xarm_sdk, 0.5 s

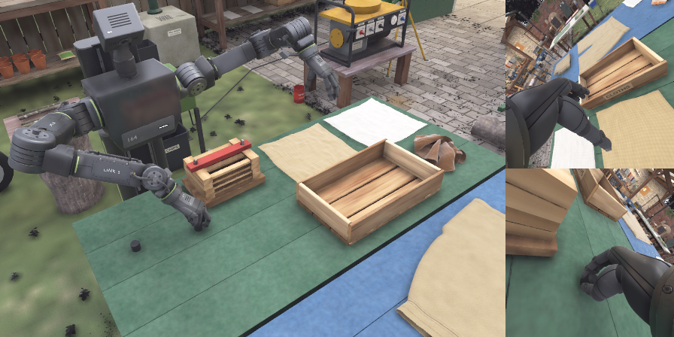R 507 -49 19, 0 0 -100, 71 71 0, 11, tips 11 29 103, 20 46 104, 6 58 106, -8 35 48, -18 34 43. L 477 455 251, 0 -1 -100, -98 -21 0, 81, tips 13 10 103, 18 -89 104, 3 -90 105, -11 -90 102, -24 -88 86. Base. Camera 1329 -386 858, -67 44 -60, 59 80 -6
right.set_servo_cartesian([506.6, -49.3, 19.1, -179.9, -0.1, 134.9])
right.set_gripper_position(116)
right.move_thumb(11.3, 28.7, 102.8)
right.move_index(20.4, 46.4, 103.6)
right.move_middle(5.7, 58.1, 106.3)
right.move_ring(-8.1, 34.7, 47.6)
right.move_little(-18.2, 34.4, 43.3)
left.set_servo_cartesian([477.2, 455.0, 250.7, 179.9, -0.4, -78.0])
left.set_gripper_position(850)
left.move_thumb(12.7, 10.4, 103.3)
left.move_index(17.7, -89.1, 104.2)
left.move_middle(3.3, -89.6, 105.2)
left.move_ring(-10.5, -90.1, 102.1)
left.move_little(-23.7, -87.9, 85.7)
base.move(0.0, 0.0, 0.0)

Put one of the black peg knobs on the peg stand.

right.set_servo_cartesian([506.0, -48.2, 60.6, -179.9, -0.1, 134.9])
right.set_gripper_position(0)
right.move_thumb(18.2, 58.6, 87.5)
right.move_index(17.5, 37.1, 99.5)
right.move_middle(3.9, 32.2, 92.7)
right.move_ring(-8.1, 34.8, 47.4)
right.move_little(-17.9, 34.4, 43.3)
left.set_servo_cartesian([477.2, 454.9, 250.8, 179.9, -0.5, -78.0])
base.move(0.3, 0.1, 0.0)
